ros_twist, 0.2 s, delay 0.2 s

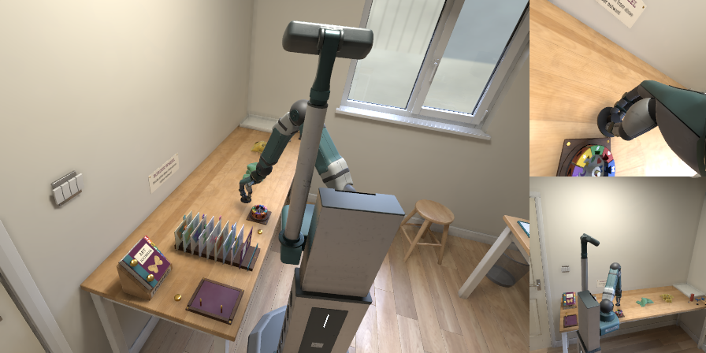R 392 369 95, -7 -7 -100, 69 72 -10, 16, tips 15 32 124, 21 62 125, 4 62 125. Base. Camera -769 291 967, 84 0 -53, 5 -99 9

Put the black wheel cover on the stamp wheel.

twist: {linear: {x: -0.059, y: -0.114, z: -0.002}, angular: {x: 0.04, y: -0.01, z: -0.11}}
gripper: {position: 0.001}
thumb: {thumb_x: 0.000, thumb_y: 0.000, thumb_z: 0.000}
index: {index_x: 0.000, index_y: 0.000, index_z: 0.000}
middle: {middle_x: 0.000, middle_y: 0.000, middle_z: 0.000}
cmd_vel: {linear: {x: 0.000, y: 0.000}, angular: {z: 0.00}}
